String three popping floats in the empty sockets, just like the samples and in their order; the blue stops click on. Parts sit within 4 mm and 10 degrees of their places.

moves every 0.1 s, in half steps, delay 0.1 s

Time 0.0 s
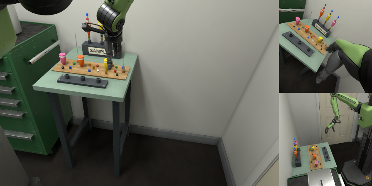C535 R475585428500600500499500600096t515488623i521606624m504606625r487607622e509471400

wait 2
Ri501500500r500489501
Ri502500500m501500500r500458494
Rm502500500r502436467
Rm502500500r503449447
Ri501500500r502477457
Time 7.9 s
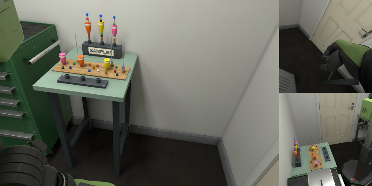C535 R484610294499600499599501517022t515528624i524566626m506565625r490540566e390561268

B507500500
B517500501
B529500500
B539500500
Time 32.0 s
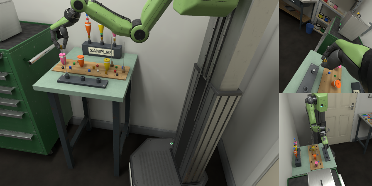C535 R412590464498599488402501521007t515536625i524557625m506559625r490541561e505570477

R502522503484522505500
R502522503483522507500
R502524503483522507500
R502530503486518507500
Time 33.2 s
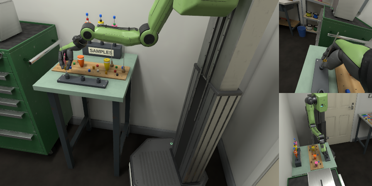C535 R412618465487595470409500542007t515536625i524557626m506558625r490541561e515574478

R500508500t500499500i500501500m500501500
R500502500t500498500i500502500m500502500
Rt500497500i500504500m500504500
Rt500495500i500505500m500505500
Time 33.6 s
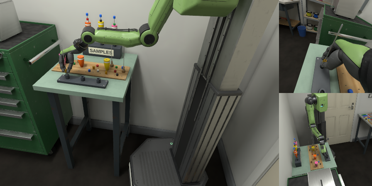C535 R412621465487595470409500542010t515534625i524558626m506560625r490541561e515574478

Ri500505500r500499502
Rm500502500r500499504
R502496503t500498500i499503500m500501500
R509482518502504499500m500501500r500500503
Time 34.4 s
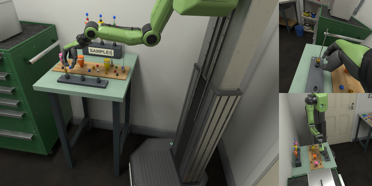C535 R419613472486595473411499546021t515529625i523565626m506565625r490540566e524576485

R596450533504506499500
R595454535506506498500
R595454538508508497500
R596454540507506500500
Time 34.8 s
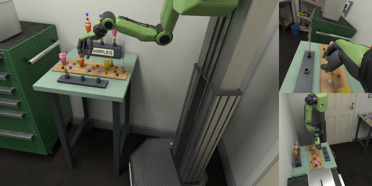C535 R439603480485596478413497550021t515529625i523565626m506565625r490540566e541575497

R597454539508506502500
R597456539507506500500
R594460541508508497500
R590472549507512493500
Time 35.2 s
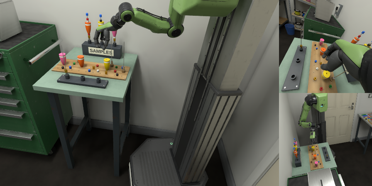C535 R460593489483597484416494554021t515529625i523565626m506565625r490540566e556566517

R582488556508518487500
R569514550507516486500
R553538537503508486500
R543568517494496492500
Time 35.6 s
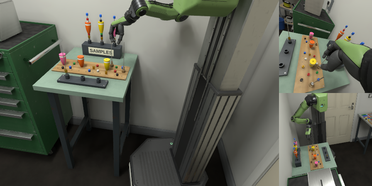C535 R476593500490599490421498562021t515529625i523565626m506565625r490540566e563551533

R537592502486486497500
R536600493481480503500
R533596488477478508500
R529582486481480510500
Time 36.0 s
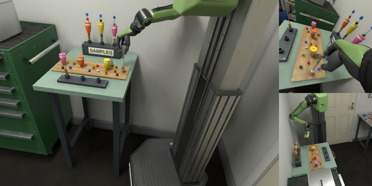C535 R484612500492597479415505553021t515529625i523565626m506565625r490540566e574546532

R522564486488486508500
R512536490493494504500
hold
R500500500500500500500
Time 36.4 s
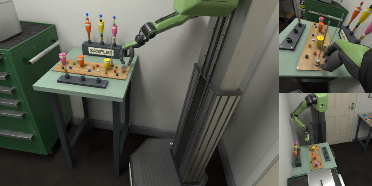C535 R488623497490595471411504545021t515529625i523565626m506565625r490540566e578548528

hold
R499502498
R491508489500502500500
R485516481500504500500
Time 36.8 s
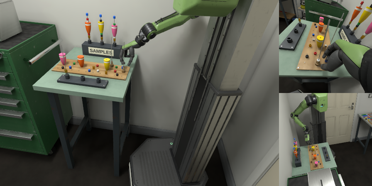C535 R488623497490595471411504545021t515529625i523565626m506565625r490540566e579550526

R485516477500504500500
R488514479
R494508487
hold
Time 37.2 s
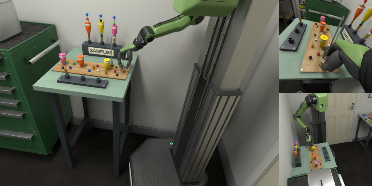C535 R485626493489595471412504547021t515529625i523565626m506565625r490540566e579556519

R501500497
Rt500506500i500495500m500496500
Ri500494500
R500498500t500506500i500494500m500496501
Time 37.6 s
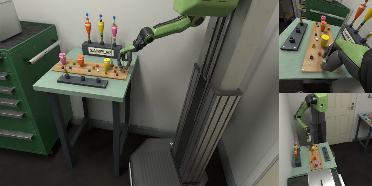C535 R485627492489595471412504547017t515531625i523563626m506563625r490540566e579557518

Rt500506499i500494499m500495500
Rt500505500i500494500m500495500
Rt500505500i500495500m500494500
Rt500501500i500499500m500499500
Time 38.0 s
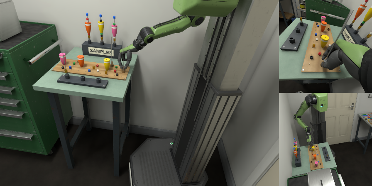C535 R485626492489595471412504547006t515536625i524556626m506558626r490540566e579557518

Rt500502499m500499499r500500499
hold
Rr500500498
Rm500499499
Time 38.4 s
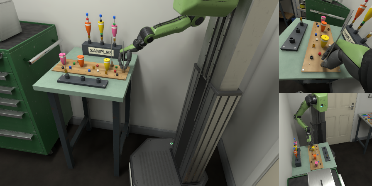C535 R485626492489595471412504547006t515536625i524556626m506558626r490540565e579557518

hold
hold
R489480495501506497500
R475460488499510496500
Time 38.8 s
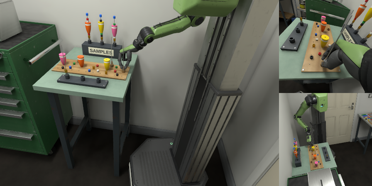C535 R484625492489595471413505549006t515536625i524557626m506558625r490540564e578557518

R446454473502510496500
R422462458505508497500
R404470449506498498500
R400480446506490498500
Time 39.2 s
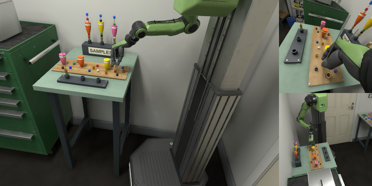C535 R469617484490596474415505553006t515536625i524557626m506558625r490540564e567569506

R398490447506484501500
R398496447504482502500
R400502451502482503500
R403506451502484506500
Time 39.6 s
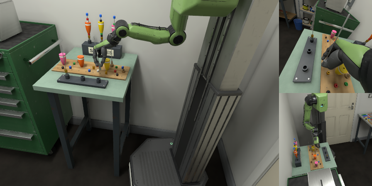C535 R448616473492597476409503542006t515536625i524557626m506558625r490540564e547577490

R418508459502486506500
R437506470501490504500
R466504484499494503500
hold
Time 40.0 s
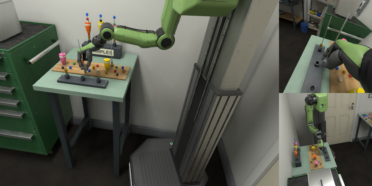C535 R434617466491597476406500535006t515536625i524557626m506558625r490540564e535578482

hold
R503498501
R501500497499500503500
R497502485500494507500
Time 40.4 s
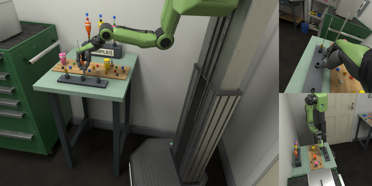C535 R434617466491597476406500534006t515536625i524557626m506558625r490540564e535578482

R495504474500490514500
R497504478501492512500
R498504487500496507500
R498506494499498503500
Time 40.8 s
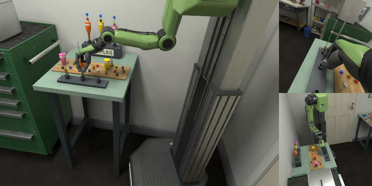C535 R433618462485596475405493529006t515536625i524557626m506558625r490540564e537578480

R499510498
R500514500
R500514500
hold
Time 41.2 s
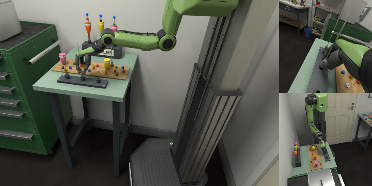C535 R433620462484595475405492529006t515536625i524557626m506558625r490540564e537579479

hold
R500500500
hold
R500502500
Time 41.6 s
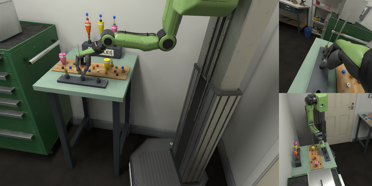C535 R433621462484595475405492529006t515536625i524557626m506558625r490540564e537579479

R502512499
R502520499t501502499m500499500
R500518500t500501500m500499500
R500510500t500499500i500501500m500501500
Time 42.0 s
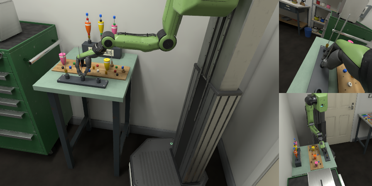C535 R433624462485595475405492529006t515536624i524557626m506558625r490540564e538579479

Rt500497500i500503500m500502500
Rt500496500i500504500m500504500
R500500500t500495500i500505500m500505500
Rt500496500i500505500m500504500r500500501
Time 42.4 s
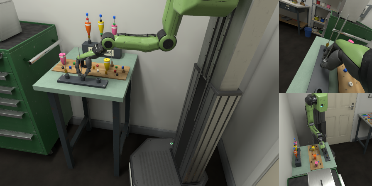C535 R433624462484595475405492529014t515532625i524560626m506562625r490540564e538579479

Rm500502500r500500502
R502500506502500499500
R507496532505502497500
R512494562509506496500t500501500i500499500m500499500
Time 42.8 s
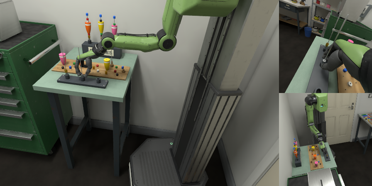C535 R434624464485596476405493529019t515530625i524564626m506564625r490540565e538578481

R519490586514508493500
R523490597517508489500
R527490599518510491500
R527492595518510491500
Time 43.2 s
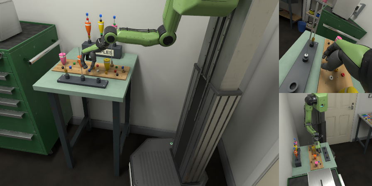C535 R438622484490599488406495534017t515531625i524563626m506563625r490540566e540576495

R521492579516508492500
R515492562511508495500
R509496535505504497500
R503498512503502498500
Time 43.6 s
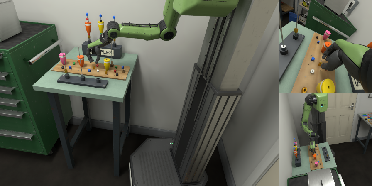C535 R442621497493600496408495539017t515531625i524563626m506563625r490540566e541573503

hold
hold
hold
R494524494500496500500
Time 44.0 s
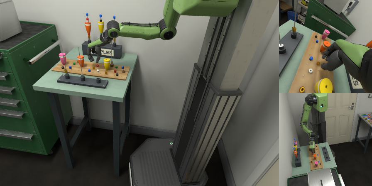C535 R442621498494600497408496539017t515531625i524563626m506563625r490540566e541573504

R489546491500492500500
R491550489500492500500
R497538495501494502500t500505500i500495500m500496500
R501524497i500494500m500495500
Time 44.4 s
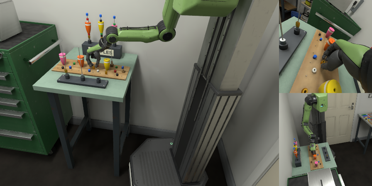C535 R440630496494600497406496534015t515532625i524562626m506562625r490540566e539574500

Rt500505500m500495500
R500502500500500500500t500504499i500497499m500498499
Rt500505498r500500498
Rt500506498i499497499m500498499r500500497
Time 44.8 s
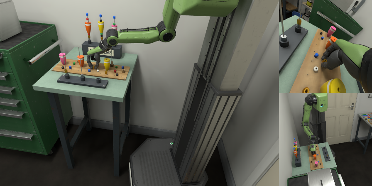C535 R441631496494600496406496533008t515535624i524558625m506559625r490540565e539574500

hold
R499496498r500500497
R498476489500498500500r500501498
R493452476501496502500
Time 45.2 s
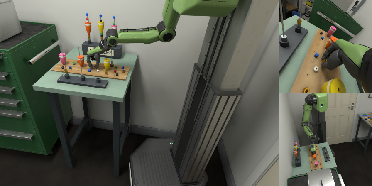C535 R440630495494600496406496533007t515536624i524558626m506559625r490541561e539574500

R491430461500494500500
R486416449502492499500
R484408443500490500500
R485408441500490500500
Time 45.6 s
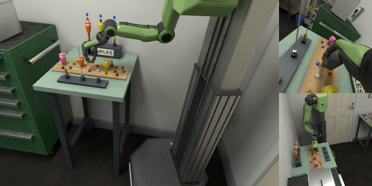C535 R438613485494600497404495527007t515536624i524558626m506559625r490541561e536575496

R485410441500488500500
R484410443500486500500
R484410443499486498500
R486414447499486498500
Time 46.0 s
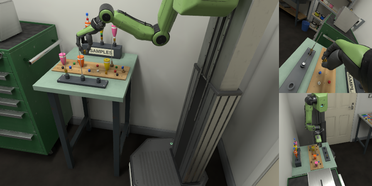C535 R435593474494600496402495518007t515536624i524558626m506559625r490541561e527576487

R487428456499488498500
R491446465500490500500
R496468479
R499490491500498500500
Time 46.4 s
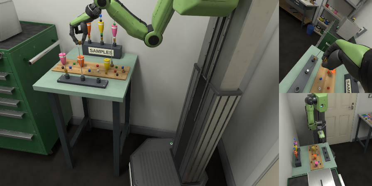C535 R433582466495600496401496511007t515536624i524558626m506559625r490541561e519575480

Rt502504499m500497499
hold
R499500498500498500500
R500500486502492499500
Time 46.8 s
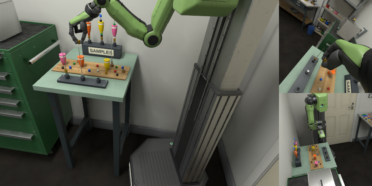C535 R433582466495600496401496510007t516536624i524558626m506558625r490541561e519575480

R498502472503484501500
R498506475503486501500
R500508486503492501500
R501512494500496500500
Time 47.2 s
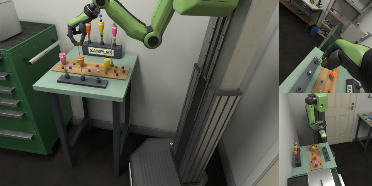C535 R433582462495600497400495502007t516536624i524558626m506558625r490541561e519576476

R502518499t500505499
R500526500497504499500
R498532501493510500500
R499532503487516499500
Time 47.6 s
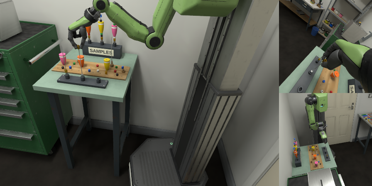C535 R433587461496600496400496503007t515536625i524558626m506558625r490541561e521576476

R501526504484522498500
R501522504481524500500
R501520504482526502500
R502520503482524502500
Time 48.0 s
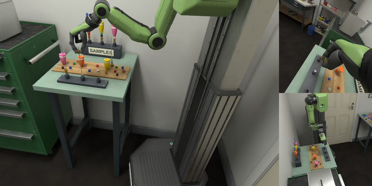C535 R433593462494598483402498522007t515536625i524558626m506558625r490541561e526577478

R501520502481524503500
R501526502481522503500
R502532503483520504500
R502550503
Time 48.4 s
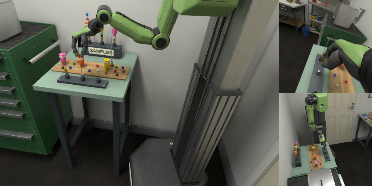C535 R433598462488595471407500538007t515536625i524558626m506558625r490541561e530578480

R501570502496502501500
R500582500
R500582500500498500500
R500566500
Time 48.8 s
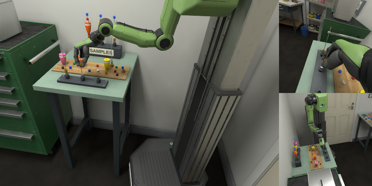C535 R433614462488595470408500538007t515536625i524558626m506558625r490541561e534578479

R502546499t499504499i500498499m500499500
R500526500t500501500i500499500
R500510500t500499500i500501500m500501500
Rt501498500i500502500m500502500
